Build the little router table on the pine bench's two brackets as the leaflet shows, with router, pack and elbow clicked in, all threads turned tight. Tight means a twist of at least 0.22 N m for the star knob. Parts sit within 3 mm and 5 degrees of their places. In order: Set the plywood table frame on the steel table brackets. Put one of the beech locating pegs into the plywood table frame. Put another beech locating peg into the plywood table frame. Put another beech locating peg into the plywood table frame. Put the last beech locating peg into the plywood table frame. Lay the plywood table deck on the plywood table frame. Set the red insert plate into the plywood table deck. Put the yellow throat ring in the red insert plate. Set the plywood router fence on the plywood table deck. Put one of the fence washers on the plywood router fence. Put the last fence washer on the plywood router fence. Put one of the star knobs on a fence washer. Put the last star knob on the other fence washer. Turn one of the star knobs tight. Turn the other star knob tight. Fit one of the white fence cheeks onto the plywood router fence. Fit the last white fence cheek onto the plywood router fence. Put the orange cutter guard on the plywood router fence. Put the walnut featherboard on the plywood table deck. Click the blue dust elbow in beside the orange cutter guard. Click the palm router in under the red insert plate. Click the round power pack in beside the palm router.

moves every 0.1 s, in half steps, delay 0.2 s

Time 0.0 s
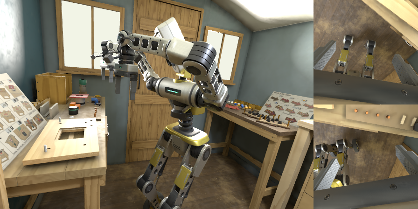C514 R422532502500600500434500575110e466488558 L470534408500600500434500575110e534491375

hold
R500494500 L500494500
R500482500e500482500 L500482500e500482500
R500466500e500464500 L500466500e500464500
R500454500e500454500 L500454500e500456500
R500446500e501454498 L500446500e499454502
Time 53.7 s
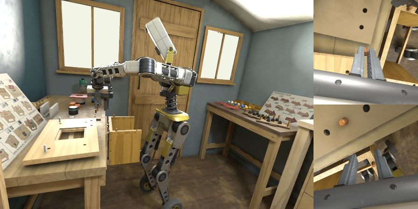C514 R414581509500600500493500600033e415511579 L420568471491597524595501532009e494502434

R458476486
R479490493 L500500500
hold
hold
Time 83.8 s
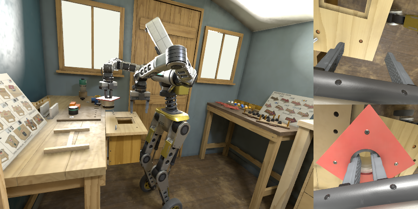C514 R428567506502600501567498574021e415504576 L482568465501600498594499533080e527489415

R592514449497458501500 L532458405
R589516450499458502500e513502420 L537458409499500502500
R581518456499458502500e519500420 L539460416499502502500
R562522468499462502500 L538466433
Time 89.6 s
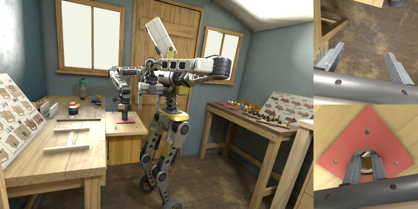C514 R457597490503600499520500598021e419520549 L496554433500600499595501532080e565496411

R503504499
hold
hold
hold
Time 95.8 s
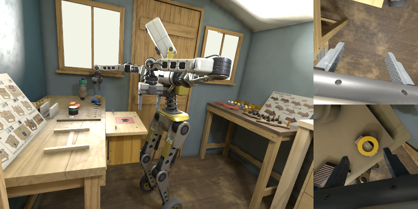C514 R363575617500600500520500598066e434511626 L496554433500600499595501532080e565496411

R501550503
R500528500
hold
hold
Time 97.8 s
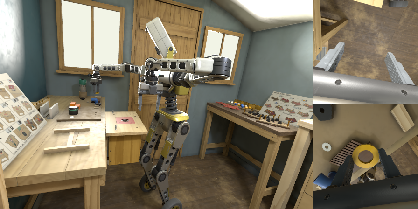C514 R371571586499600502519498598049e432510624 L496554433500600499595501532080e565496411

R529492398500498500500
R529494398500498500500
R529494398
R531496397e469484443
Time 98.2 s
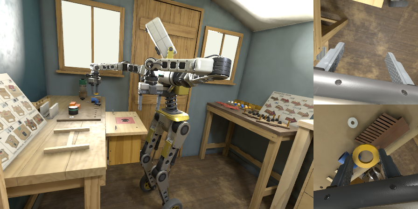C514 R377569564500600502517498599049e426508615 L496554433500600499595501532080e565496411

R531498397498498499500
R531498398
R532502399
R533506404498500499500
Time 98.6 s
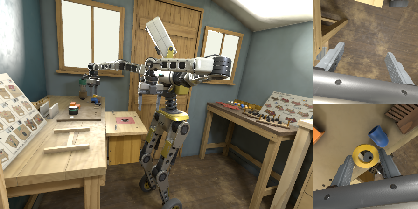C514 R384568541500600502516498599049e420506603 L496554433500600499595501532080e565496411

R533510410e483496433
R529514428498502499500e489496446
R522516448
R514512473498502499500
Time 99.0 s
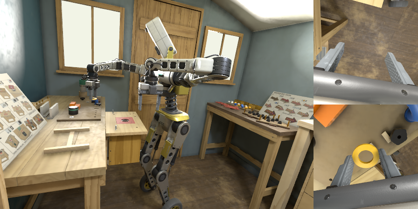C514 R391571522500600501517499599049e416505588 L496554433500600499595501532080e565496411

hold
hold
hold
hold
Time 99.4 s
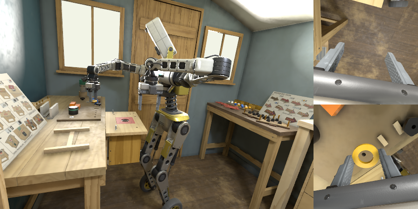C514 R393572519500600500518500598049e416506586 L496554433500600499595501532080e565496411

hold
R499498502
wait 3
B500500502
B500500508
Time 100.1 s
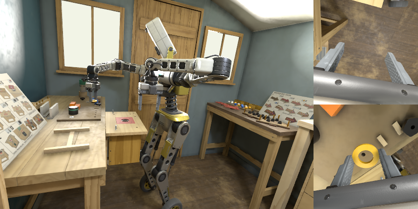C514 R393572519500600500518500598049e416506586 L496554433500600499595501532080e565496411

B499500516
B498500524
R501500498 B498500533
B497500541
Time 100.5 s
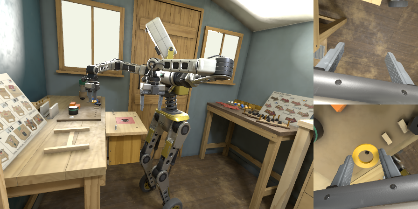C514 R394572513500600500513500599049e414506581 L501554432500600499593501536080e571496413

L501500498 B497500548
L503500499 B496500555
B496500561
R501500498 B495499567
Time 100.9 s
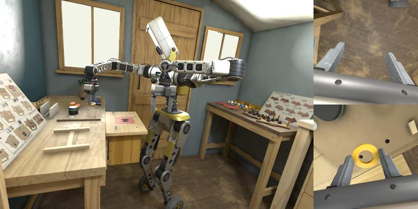C514 R399572495500600500499500600049e410506565 L517554430500600499587501549080e589496421

B495499571
B494500575
L502500501 B494500578
B494500581
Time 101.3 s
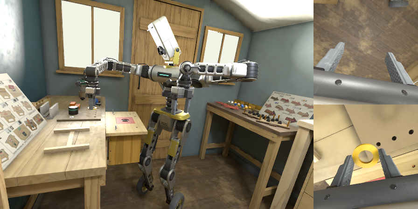C514 R415572466500600501475499597049e408506540 L545554431500600499573501569080e613496438

B494499583
R500500500 B494499583
B494499582
B495500581
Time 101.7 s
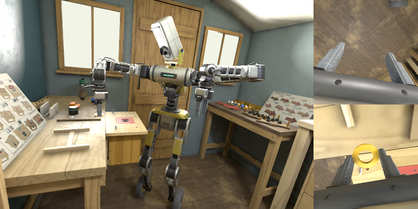C514 R435572444500600501455499589049e412506512 L569554439500600499556501583080e637496463

B495500579
B494500576
B494500572
B495499568
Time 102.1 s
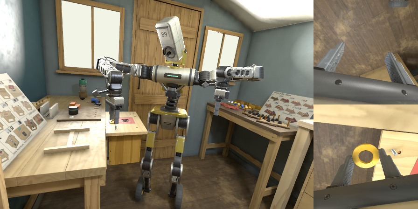C514 R461572426500600501435499576049e423506486 L593554452500600499535501594080e653496492

B496499563
R498500499 L498500499 B496500556
L498500499 B497500549
B497500542
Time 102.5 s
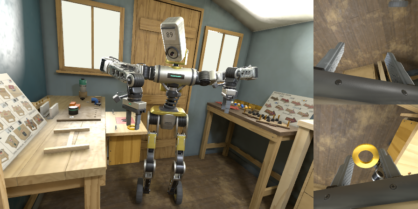C514 R485572416500600501421499562049e436506468 L609554467501600499516501599080e661496518

B497500535
R497500501 B498500526
L500500500 B499500518
L499500497 B500500510
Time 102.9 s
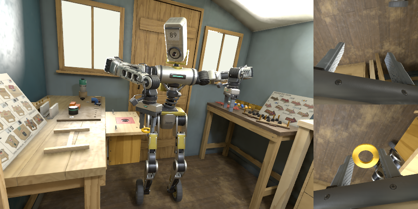C514 R499572413500600501415499553049e445506459 L617554477501600499505501600080e663496533

R498502499 B496500505
B486500508
B471500517
B457499527
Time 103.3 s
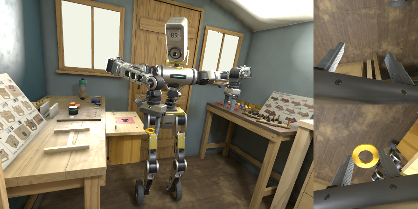C514 R501572414500600501414499551049e446506459 L618554481501600500503500600080e662496538

R502496505 B447498533
B442498537
L499500502 B442498537
B446498534
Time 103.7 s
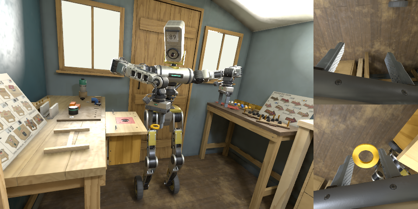C514 R509572432500600501409499542049e450506472 L618554510501600499493501600080e657496571

B454499528
B466499521
B481500512
R499502496 L500500494 B493500501
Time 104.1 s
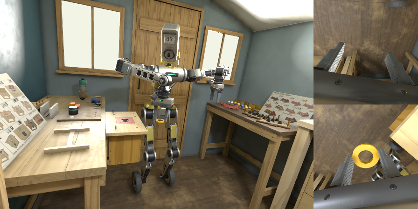C514 R514572451500600500406500534049e451506485 L616553538501600499485501599080e649496601

B494500486
B487500469
R495498502 B478501453
L497498503 B471502441
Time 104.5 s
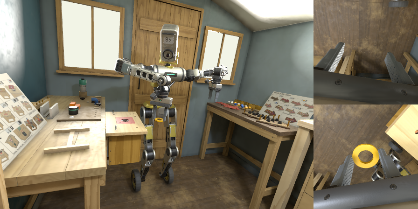C514 R507572454499600501407499538049e446506491 L613554537501600500488500599080e648496600

R497500501 B467502434
B466502433
L500500500 B468502436
B472501443
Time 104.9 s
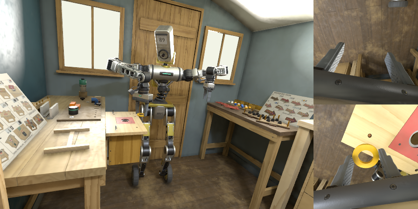C514 R477572472500600500416500555049e424506520 L597554534501600499507501600080e644496588

B478501454
B485500470
R503500499 B493500487
R505500498 L502502501
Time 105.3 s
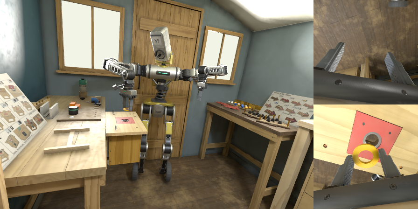C514 R457572489500600500425500566049e412506544 L585553533501600499521501598080e639496581

hold
L502500501
hold
hold
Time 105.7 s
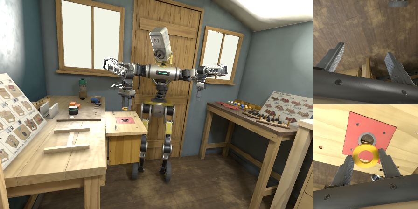C514 R458572489500600501425499566049e412506544 L585554533501600499522501598080e639496581

hold
R497530501
R495558502
R495568502
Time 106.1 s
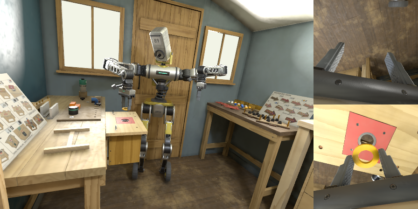C514 R458574490500600501425500566049e412507544 L585554534501600499522501598080e639496581

R496558501
R497534501
hold
R500500500
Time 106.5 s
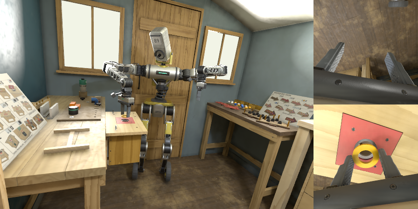C514 R457586490500600501425499566049e412512543 L585554533501600499522501598080e639496581

hold
R500502500
R502516501
R502530501498500499500
R500530500
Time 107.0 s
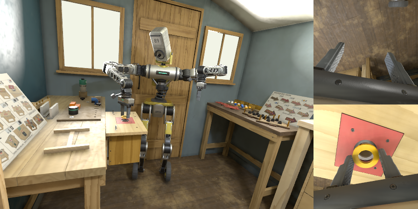C514 R457587490500600501425500566049e412513543 L585554534501600499522501598080e639496581

R500522500
R500512500
hold
hold
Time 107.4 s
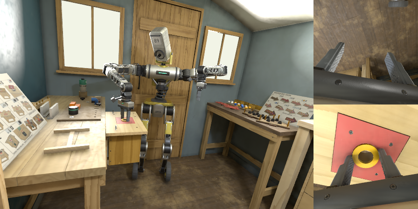C514 R457592490500600500425500566049e413515543 L585554534501600499522501598080e639496581

R500502500500500500513 L478496497502508507500
L457490496502514513500
L453490495502516513500
L461492497502514513500
